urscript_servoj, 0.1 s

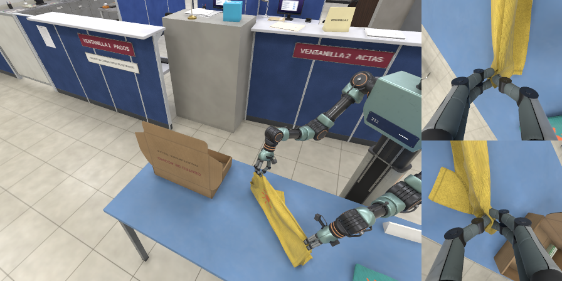R joints 33 3 77 14 -89 5, 660 -214 186, 34 19 -92, 94 -10 32, 0, tips 0 -10 144, 12 2 146, -12 3 146. L joints 35 -1 68 11 -83 -3, 677 186 160, 34 -20 -92, -94 3 -35, 0, tips 0 9 145, 12 -3 147, -12 -5 146. Torso joints 829. Base. Camera 1208 374 1122, -30 -68 -67, -91 42 -2
servoj([0.5760, 0.0518, 1.3354, 0.2453, -1.5605, 0.0911]) # right
rq_move(255) # right
set_thumb([0.000, -0.010, 0.144]) # right
set_index([0.012, 0.002, 0.146]) # right
set_middle([-0.012, 0.003, 0.146]) # right
servoj([0.6183, -0.0112, 1.1842, 0.1886, -1.4497, -0.0523]) # left
rq_move(255) # left
set_thumb([0.000, 0.009, 0.145]) # left
set_index([0.012, -0.003, 0.147]) # left
set_middle([-0.012, -0.005, 0.146]) # left
set_torso([0.829])
set_base([0.000, 0.000, 0.0000])

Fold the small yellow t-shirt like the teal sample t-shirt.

servoj([0.5200, 0.0520, 1.3968, 0.2462, -1.5484, 0.0919]) # right
set_thumb([0.000, 0.019, 0.126]) # right
set_index([0.012, -0.021, 0.132]) # right
set_middle([-0.012, -0.020, 0.132]) # right
servoj([0.5646, -0.0096, 1.2469, 0.1902, -1.4420, -0.0551]) # left
set_thumb([0.000, -0.021, 0.126]) # left
set_index([0.012, 0.022, 0.132]) # left
set_middle([-0.012, 0.019, 0.133]) # left
set_base([0.000, 0.000, 0.0002])
